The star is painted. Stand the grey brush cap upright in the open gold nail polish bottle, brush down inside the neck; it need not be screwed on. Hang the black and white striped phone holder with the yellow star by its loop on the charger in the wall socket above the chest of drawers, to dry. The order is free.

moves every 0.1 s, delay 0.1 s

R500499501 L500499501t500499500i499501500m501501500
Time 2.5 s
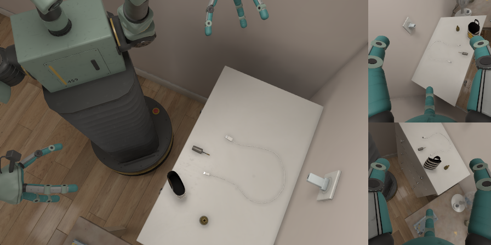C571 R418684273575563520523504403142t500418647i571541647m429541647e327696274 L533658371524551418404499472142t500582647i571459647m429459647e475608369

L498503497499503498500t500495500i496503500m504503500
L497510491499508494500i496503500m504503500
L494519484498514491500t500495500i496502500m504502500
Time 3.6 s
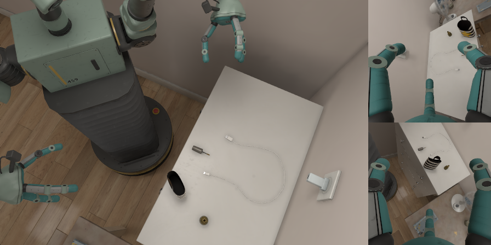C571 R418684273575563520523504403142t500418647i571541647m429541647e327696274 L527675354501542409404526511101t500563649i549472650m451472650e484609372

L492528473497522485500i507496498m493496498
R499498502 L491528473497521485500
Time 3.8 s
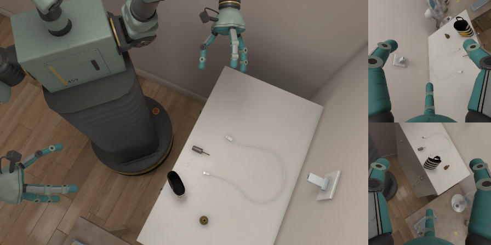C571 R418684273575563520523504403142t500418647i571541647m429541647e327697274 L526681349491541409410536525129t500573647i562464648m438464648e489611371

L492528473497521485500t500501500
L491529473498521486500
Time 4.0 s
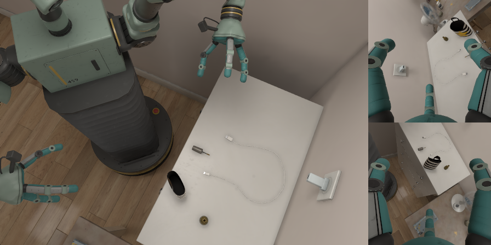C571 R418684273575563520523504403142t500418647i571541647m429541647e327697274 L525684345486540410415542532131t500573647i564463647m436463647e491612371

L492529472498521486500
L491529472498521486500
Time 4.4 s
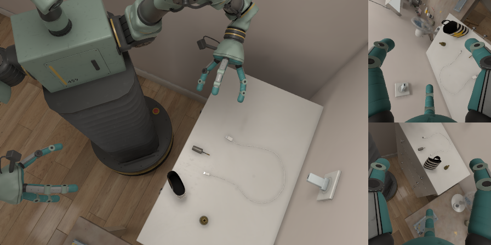C571 R418684273575563520523504403142t500418647i571541647m429541647e327696274 L522694336471541414433555549132t500574647i564463647m436463647e498616366

L491528473497521485500
L492528472497521485500
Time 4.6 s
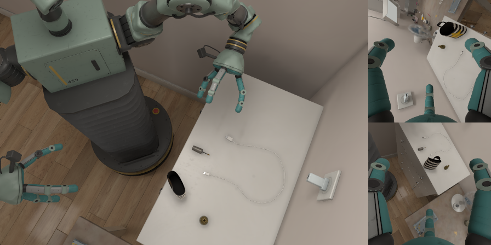C571 R418684273575563520523504403142t500418647i571541647m429541647e327696274 L520699331464543417444561555132t500574647i564463647m436463647e501619363

L491528472497521485500e510518476
L491528472497521485500e508519474
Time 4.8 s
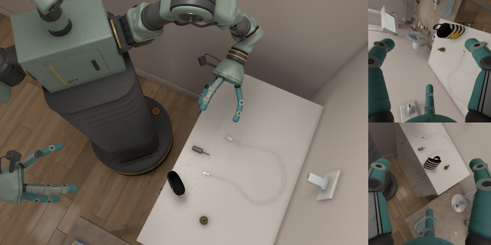C571 R418684273575563520523504403142t500418647i571541647m429541647e327696274 L519704327458544421456566560132t500574647i564463647m436463647e503622360

L491528472497521486500
L491528472497521486500
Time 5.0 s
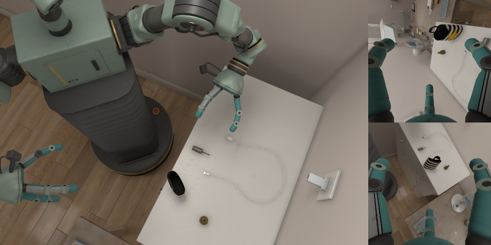C571 R418684273575563520523504403142t500418647i571541647m429541647e327696274 L517708322453547425469571564132t500574647i564463647m436463647e504624356

L491527472497521485500
L491527471497521485500
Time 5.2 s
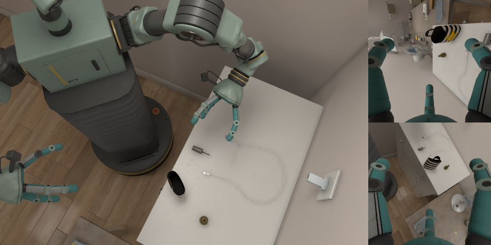C571 R418684273575563520523504403142t500418647i571541647m429541647e326696274 L516713318448549430482574565132t500574647i564463647m436463647e505627352

L490527471497521485500
L490527471497521485500e490525463
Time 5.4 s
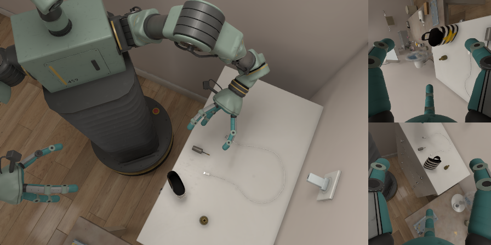C571 R418684273575563520523504403142t500418647i571541647m429541647e326696274 L514718313444553436497576565132t500574647i564463647m436463647e505630347

L490528472497521485500e483529457
L490528472497521485500e476534451
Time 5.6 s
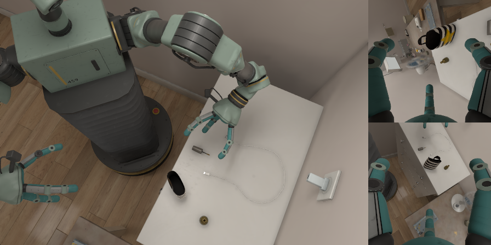C571 R418684273575563520523504403142t500418647i571541647m429541647e326696274 L513723308441556442510576564132t500574647i564463647m436463647e504634342

L490528471497521485500e471539449
L490527471497521485500e468542451
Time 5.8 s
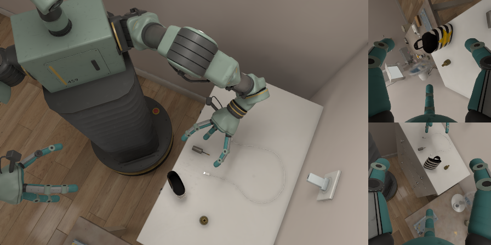C571 R418684273575563520523504403142t500418647i571541647m429541647e326696274 L511727304440560448524576560132t500574647i564463647m436463647e500639335

L490527471497521485500e465544454
L490527472497521486500e465545458
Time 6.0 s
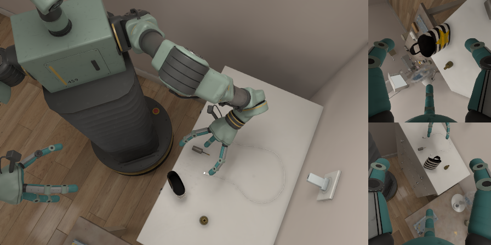C571 R418684273575563520523504403142t500418647i571541647m429541647e326696274 L509733298439566456540574554132t500574647i564463647m436463647e493648323

L490528472497521486500e468542465
L491525475497519487500
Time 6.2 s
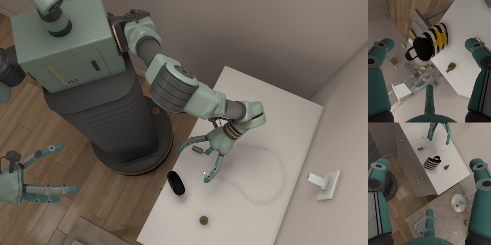C571 R418684273575563520523504403142t500418647i571541647m429541647e326696274 L508738293439570462552571547132t500574647i564463647m436463647e487655317

L492521479497516489500
L495514486498511492500
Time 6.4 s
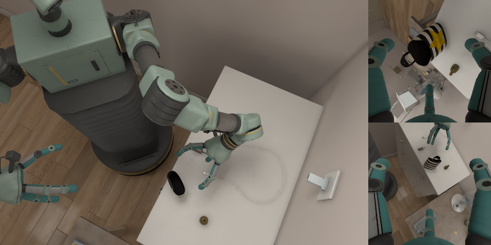C571 R418684273575563520523504403142t500418647i571541647m429541647e326696274 L507742290440573467560568542132t500574647i564463647m436463647e485657315

L497507493
hold
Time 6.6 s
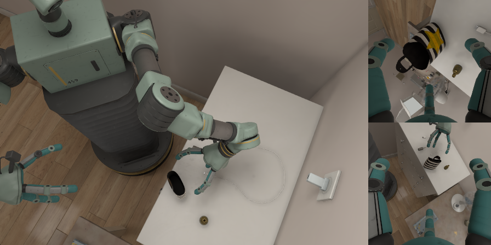C571 R418684273575563520523504403142t500418647i571541647m429541647e326696274 L506745287442576470567565536132t500574647i564463647m436463647e482660313

hold
hold
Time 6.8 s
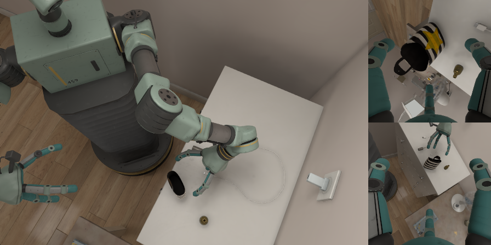C571 R418684273575563520523504403142t500418647i571541647m429541647e326696274 L505746286442577471568564534132t500574647i564463647m436463647e482661313

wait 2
L500498502
L500497503
hold
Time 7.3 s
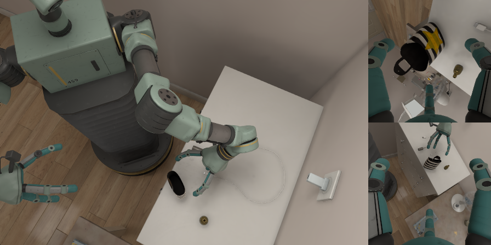C571 R418684273575563520523504403142t500418647i571541647m429541647e326696274 L505746286443577471568564534132t500574647i564463647m436463647e481661313

hold
hold
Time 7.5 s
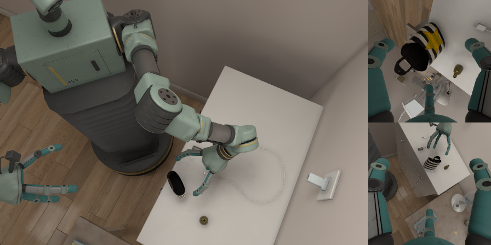C571 R418684273575563520523504403142t500418647i571541647m429541647e326696274 L505745287443577471568564534132t500574647i564463647m436463647e481660313

hold
L493510496
L485520492
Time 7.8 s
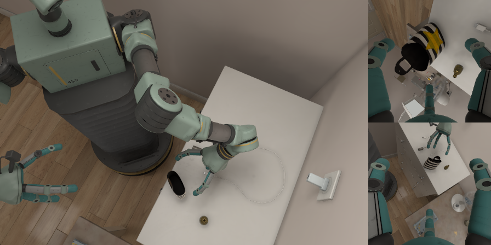C571 R418684273575563520523504403142t500418647i571541647m429541647e326696274 L505745287443577471568564534132t500574647i564463647m436463647e481660313

L478529489
L477529489
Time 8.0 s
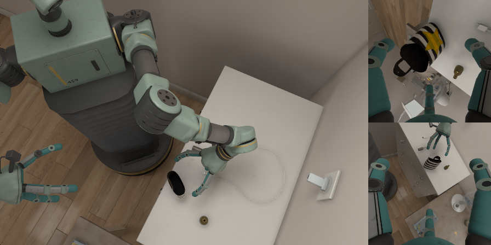C571 R418684273575563520523504403142t500418647i571541647m429541647e326696274 L504748286442577471568564534132t500574647i564463647m436463647e480662312

L479526491
L483521493
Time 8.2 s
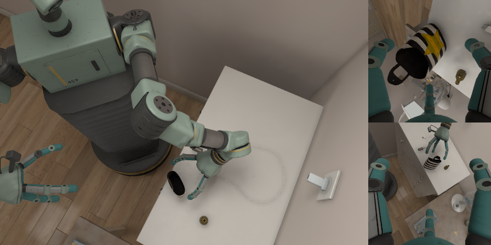C571 R418684273575563520523504403142t500418647i571541647m429541647e326696274 L500753284442577471569564534132t500574647i564463647m436463647e477666310

L489514496
hold
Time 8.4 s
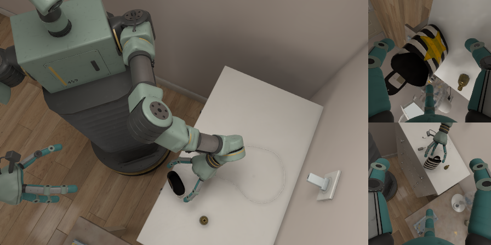C571 R418684273575563520523504403142t500418647i571541647m429541647e326696274 L497757282442577471568564534132t500574647i564463647m436463647e475669308

hold
hold
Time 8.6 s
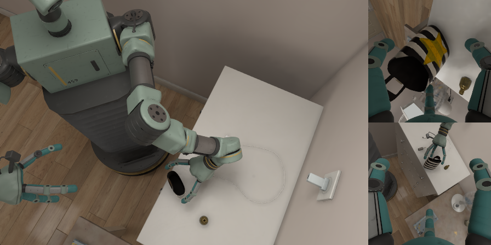C571 R418684273575563520523504403142t500418647i571541647m429541647e326696274 L496758281442577471568564534132t500574647i564463647m436463647e474671308

hold
Lt500491500i494504500m506504500
Lt500487500i490506500m510506500
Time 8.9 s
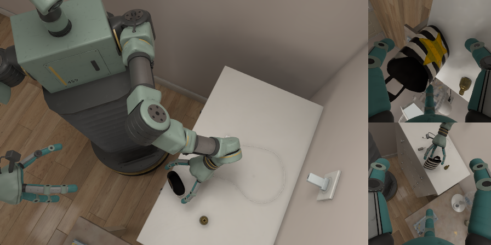C571 R418684273575563520523504403142t500418647i571541647m429541647e326696274 L496759281443577471568564534132t500574647i564463647m436463647e474671308

hold
Lt500493500i497502500m503502500
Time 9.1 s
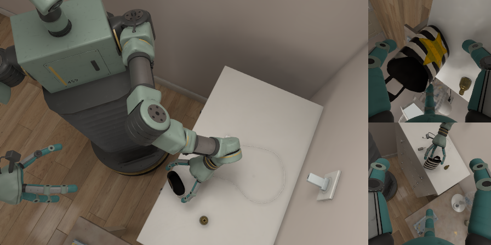C571 R418684273575563520523504403142t500418647i571541647m429541647e326696274 L496759281443577471568564534120t500567647i559466647m441466647e474671308

Li496502500m504502500
Lt500506500
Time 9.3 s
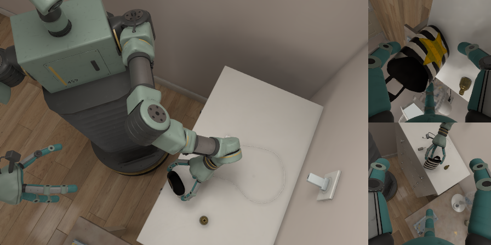C571 R418684273575563520523504403142t500418647i571541647m429541647e326696274 L496759281443577471568564534110t500562647i555468647m445468647e474671308

Lt500501500i490505500m509506500
Lt500499500i501500500m499500500
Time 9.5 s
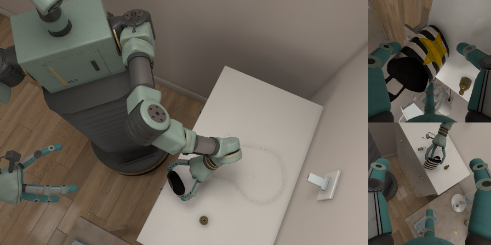C571 R418684273575563520523504403142t500418647i571541647m429541647e326696274 L496759281443577471568564534109t500563647i554469647m446469647e474671308

Li496502500m504502500
Lt500494501i491504501m509504501
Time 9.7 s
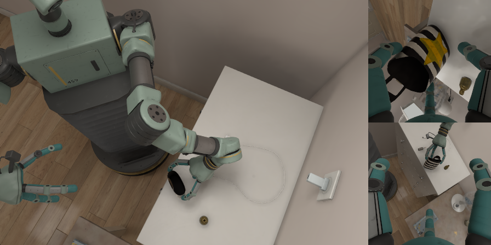C571 R418684273575563520523504403142t500418647i571541647m429541647e326696274 L496758281443577471568564534108t500562647i554470647m446470647e474671308

Lt500492500i487507500m513506500
hold
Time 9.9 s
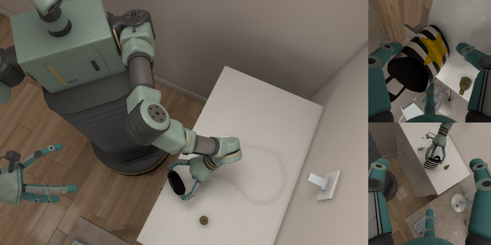C571 R418684273575563520523504403142t500418647i571541647m429541647e326696274 L496759281443577471568564534104t500559647i553471647m447471647e474671308

Lm512505500e498507498
Lt500505500i499498500m501498500e491515495
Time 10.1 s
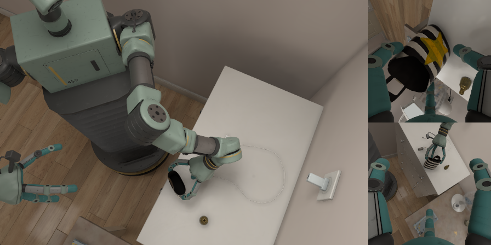C571 R418684273575563520523504403142t500418647i571541647m429541647e326696274 L495758281442576471568564534099t500554647i552472647m447472647e474671308

Lt500506500i499497500m501497500e485525492
Li499496500m501497500e482531491
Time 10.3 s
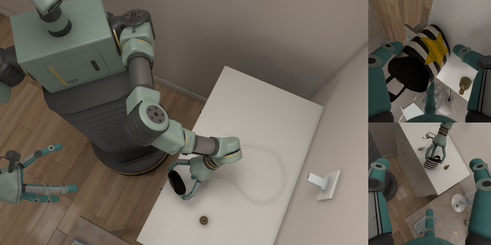C571 R418684273575563520523504403142t500418647i571541647m429541647e326696274 L496758281442577471568564534102t500556647i553472647m447471647e473672307

Lm502498500e482533492
L499497501i498499500m503499500e485530494
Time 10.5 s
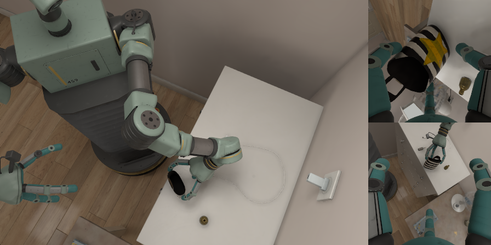C571 R418684273575563520523504403142t500418647i571541647m429541647e326696274 L496759281443577471568564535106t500559647i554469646m446470646e470676306

L500486502i497500500e488514497
L502472502500498500500
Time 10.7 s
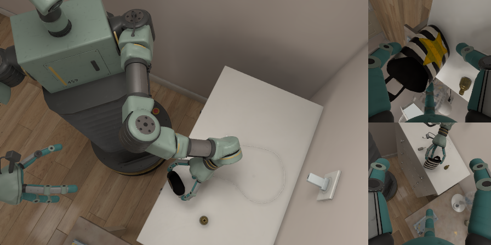C571 R418684273575563520523504403142t500418647i571541647m429541647e326696274 L496758281443577471568564535106t500559647i554469646m447469646e467681305

L509466502499492500500m503500500
L516469503499485501500i496501500m504500500
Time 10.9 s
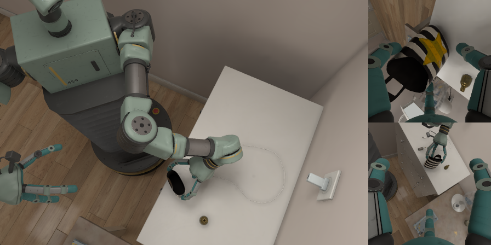C571 R418684273575563520523504403142t500418647i571541647m429541647e326696274 L496754281443577471568564535106t500560647i554469646m447469646e465681305

L522478505499479502500m504501500
L525483505499476502500
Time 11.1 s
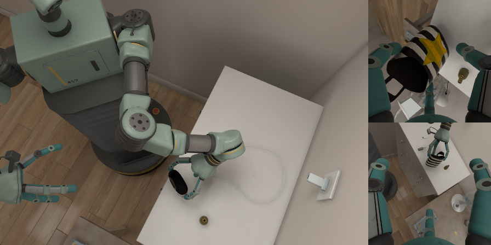C571 R418684273575563520523504403142t500418647i571541647m429541647e326696274 L498749281446577466565564541106t500560647i553469646m447469646e465678305

L526487505499475502500
L526488505499474501500i495501501m505501501
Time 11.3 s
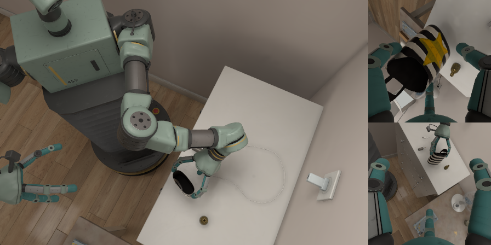C571 R418684273575563520523504403142t500418647i571541647m429541647e326696274 L504746282451576456556566550106t500560647i553469646m447469646e467677305

L526488504499474501500
L525488504499475501500
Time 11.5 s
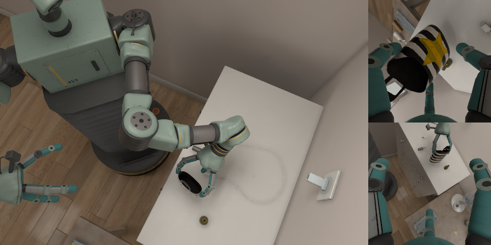C571 R418684273575563520523504403142t500418647i571541647m429541647e326696274 L508745282458575449548566558106t500560647i553469647m447469647e467678305

L525487504498475501500m505502500
L525488504498475501500i495502500m506502500
